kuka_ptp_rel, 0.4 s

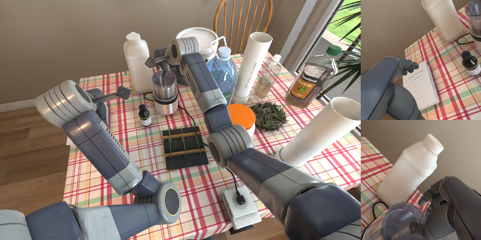R joints -20 62 -5 47 11 -57 -8, 708 80 210, 21 12 -97, 84 49 24, 19, tips 15 23 124, 15 71 125, 7 43 74, -10 40 66, -22 39 59. L joints -48 43 56 125 -38 -98 -18, 451 240 233, 9 3 -100, -93 -34 -9, 96, tips 15 19 119, 21 -113 121, 4 -113 122, -12 -114 117, -28 -111 97. Torso joints 560. Base. Head 0 53. Camera 106 0 663, 60 0 -80, 0 -100 0

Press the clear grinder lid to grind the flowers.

R: PTP_REL {A1 0.00, A2 0.00, A3 0.00, A4 0.05, A5 0.00, A6 -0.04, A7 0.01}
R: GRIP(23.8)
